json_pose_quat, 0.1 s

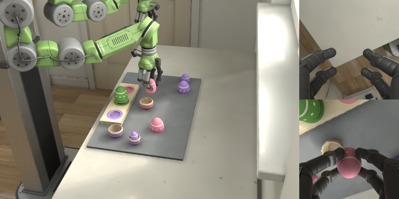R 473 42 109, 1 1 -100, 39 92 1, 16, tips 20 -14 144, 18 17 146, -18 19 146, -18 -20 146. L 342 514 156, 0 0 -100, -49 -87 0, 43, tips 18 30 147, 18 -29 146, -18 -29 146, -18 29 146. Base. Camera 800 -1234 946, -21 79 -57, 97 23 -3
{"right": {"position": [0.473, 0.042, 0.109], "rotation": [0.002, 0.200, 0.980, 0.006], "gripper": 0.016, "thumb": [0.020, -0.014, 0.144], "index": [0.018, 0.017, 0.146], "middle": [-0.018, 0.019, 0.146], "ring": [-0.018, -0.020, 0.146]}, "left": {"position": [0.342, 0.514, 0.156], "rotation": [0.001, 0.967, -0.253, 0.001], "gripper": 0.043, "thumb": [0.018, 0.030, 0.147], "index": [0.018, -0.029, 0.146], "middle": [-0.018, -0.029, 0.146], "ring": [-0.018, 0.029, 0.146]}, "base": [0.000, 0.000, 0.000]}

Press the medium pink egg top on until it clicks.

{"right": {"position": [0.470, 0.003, 0.110], "rotation": [0.000, 0.200, 0.980, 0.001], "gripper": 0.001, "thumb": [0.018, 0.008, 0.131], "index": [0.020, -0.020, 0.124], "middle": [-0.018, -0.019, 0.123], "ring": [-0.018, 0.019, 0.123]}, "left": {"position": [0.342, 0.513, 0.156], "rotation": [0.000, 0.967, -0.253, 0.000], "gripper": 0.044, "index": [0.018, -0.030, 0.147], "middle": [-0.018, -0.030, 0.147], "ring": [-0.018, 0.030, 0.147]}}
